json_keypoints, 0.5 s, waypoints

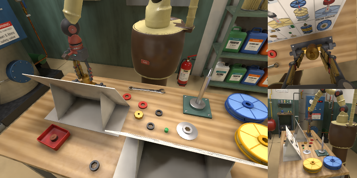R 509 -247 112, 2 0 -100, 8 -100 1, 64. Camera 930 341 580, -64 -39 -66, -50 87 -3
{"arm": {"points": [507.5, -246.8, 232.5, 505.8, -205.5, 112.2, 512.8, -289.1, 112.7]}}

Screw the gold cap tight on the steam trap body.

{"arm": {"points": [432.0, -207.9, 319.8, 460.6, -165.4, 195.8, 467.8, -283.5, 214.9]}}
